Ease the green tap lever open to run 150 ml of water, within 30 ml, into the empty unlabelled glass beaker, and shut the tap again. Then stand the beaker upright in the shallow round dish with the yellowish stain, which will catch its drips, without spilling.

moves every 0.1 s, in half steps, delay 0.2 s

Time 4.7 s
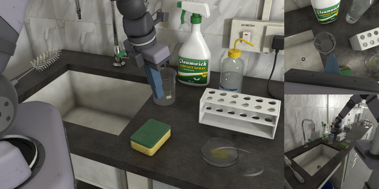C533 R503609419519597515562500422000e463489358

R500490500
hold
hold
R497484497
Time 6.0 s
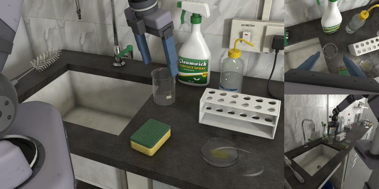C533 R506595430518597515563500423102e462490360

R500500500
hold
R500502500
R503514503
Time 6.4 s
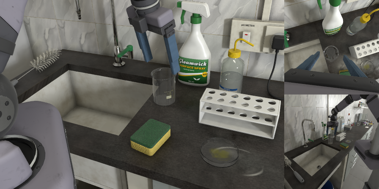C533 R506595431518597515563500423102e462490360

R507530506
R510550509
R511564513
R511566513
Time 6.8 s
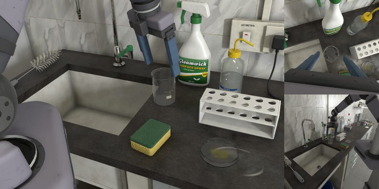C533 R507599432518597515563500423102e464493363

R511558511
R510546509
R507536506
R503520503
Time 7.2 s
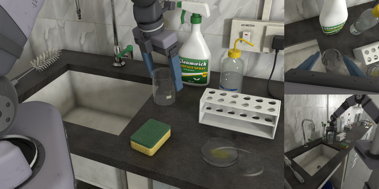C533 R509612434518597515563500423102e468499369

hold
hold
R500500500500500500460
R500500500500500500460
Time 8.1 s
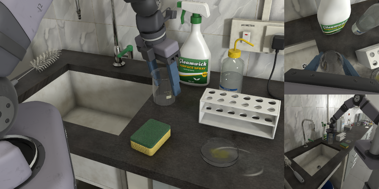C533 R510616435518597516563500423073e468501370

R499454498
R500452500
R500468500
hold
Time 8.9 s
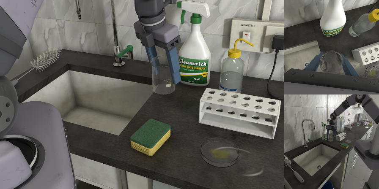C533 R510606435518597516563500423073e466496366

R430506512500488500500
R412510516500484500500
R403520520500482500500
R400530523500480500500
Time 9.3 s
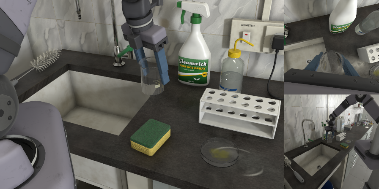C533 R496607437517597517570500428073e461495367

R403542526500478500500
R408552528501478502500
R418562531499478503500
R425570535501478502500
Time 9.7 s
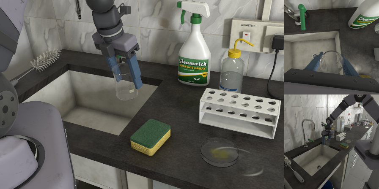C533 R476616442515597520580500440073e453497372

R434580536500478500500
R443584536500480500500
R450588536501480502500
R454590537503480501500
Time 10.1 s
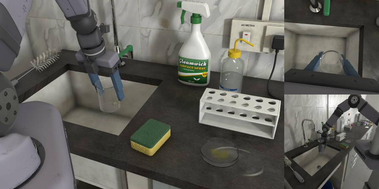C533 R461633450512597521588499453073e448508382

R454590537503482501500
R456588536502482499500
R468584529500486500500
R483576522500492500500
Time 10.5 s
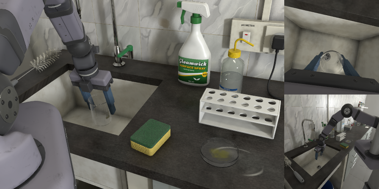C533 R451652457508597523594500466073e444526391

R495558515503496501500
R499542509
R501528504
R502520499
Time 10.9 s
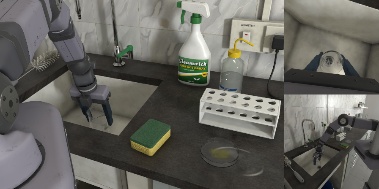C533 R449666461507597523595500470073e443539395

R502512499
R500504500
hold
hold
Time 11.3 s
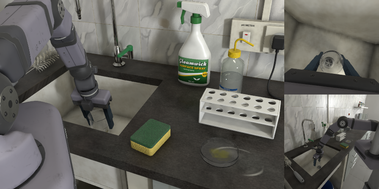C533 R449668461507597524595501470073e444541395

R499502498499500498529
R499498498
R498482494
R499460492
R497434486
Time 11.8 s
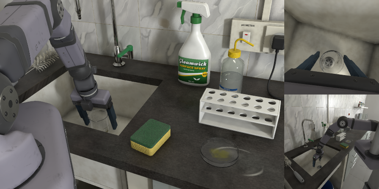C533 R449667460508597523595500470102e443539395

R500414483501500502494
R514402486502496506500
R534398494504494509490
R550402502507492512500
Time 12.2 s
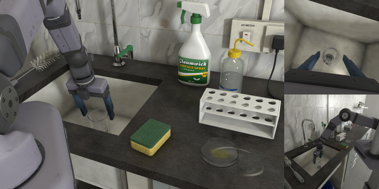C533 R449650458506597525596502471096e444523390

R557404510510492515487
R555406522510490515500
R549404533510490515483
R536410540510490515500
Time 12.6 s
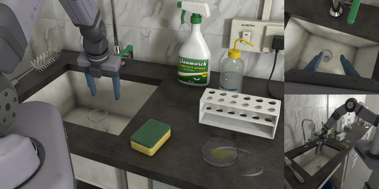C533 R461629460494595531596514477075e454510382

R525418544509490514493
R516436537506494511500
R510456526505496507500
R505478513
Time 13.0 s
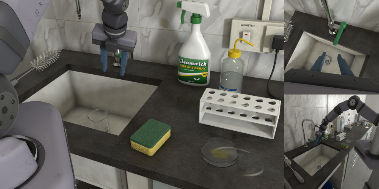C533 R467611468483591537596524485051e460508379

hold
hold
hold
hold
R504504516500500500497
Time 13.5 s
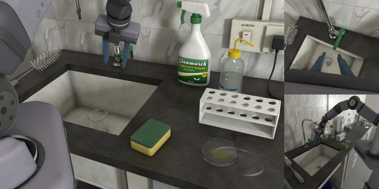C533 R467609470481591537596526486051e461508379

R509506531500500500493
R516512547
R519512555500500500488
R517512549
R512508538502500499493
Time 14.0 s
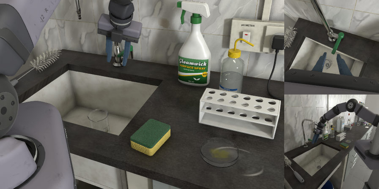C533 R470610477481591537596526486033e463518385

R508504521
R507500506
R512500498
R521500494500500500500
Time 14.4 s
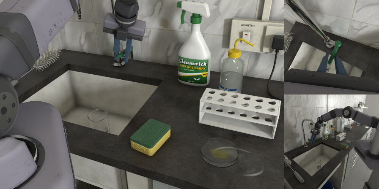C533 R472612484481591537596526486025e464525388

R531502492
R536502493
R535502495
R530500499
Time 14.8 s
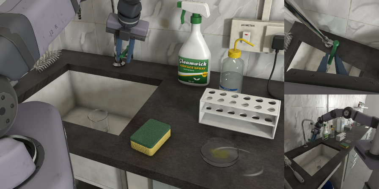C533 R475612483481591537596526486026e466526387

R525500503
R521500505
R517500504
hold
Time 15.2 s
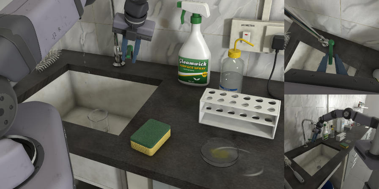C533 R479612482480591537596526487026e468528387

hold
hold
hold
hold
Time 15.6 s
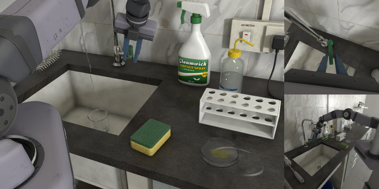C533 R480612482480591537596526487026e468528387

hold
hold
hold
hold
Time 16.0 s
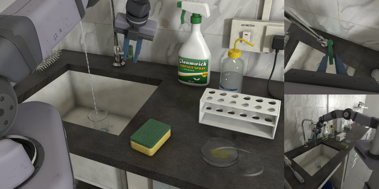C533 R480612482480591537596526487026e468528387

hold
hold
hold
hold
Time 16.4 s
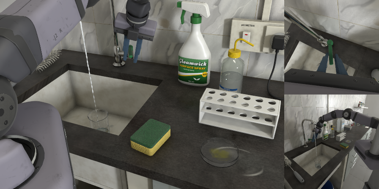C533 R480612482480591537596526487026e468528387

hold
hold
hold
hold
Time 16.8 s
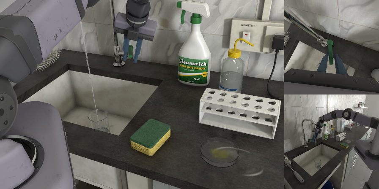C533 R480612482480591537596526487026e468528387

hold
hold
hold
hold
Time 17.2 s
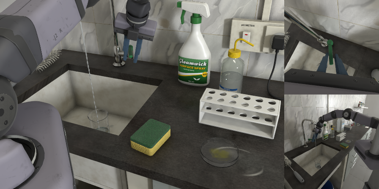C533 R480612482480591537596526487026e468528387

hold
hold
hold
hold
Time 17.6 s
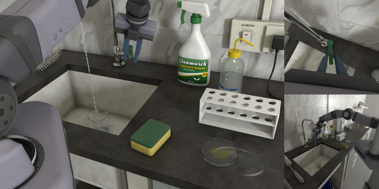C533 R480612482480591537596526487026e468528387

hold
hold
hold
hold
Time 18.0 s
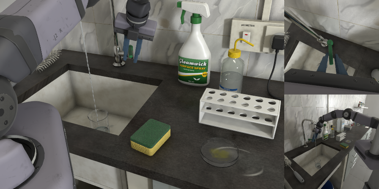C533 R480612482480591537596526487026e468528387

hold
hold
hold
hold
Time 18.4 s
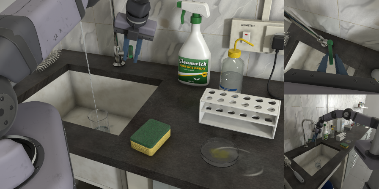C533 R480612482480591537596526487026e468528387

hold
hold
hold
hold
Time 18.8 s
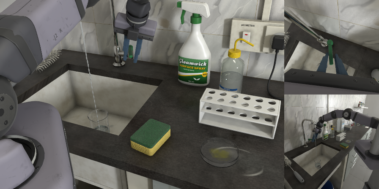C533 R480612482480591537596526487026e468528387

hold
hold
hold
hold
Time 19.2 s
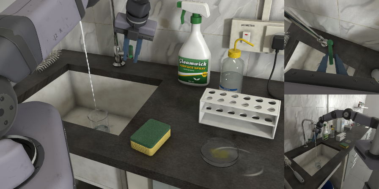C533 R480612482480591537596526487026e468528387

hold
hold
hold
hold
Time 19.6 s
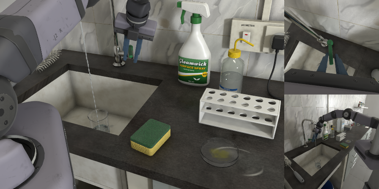C533 R480612482480591537596526487026e468528387

hold
hold
hold
hold
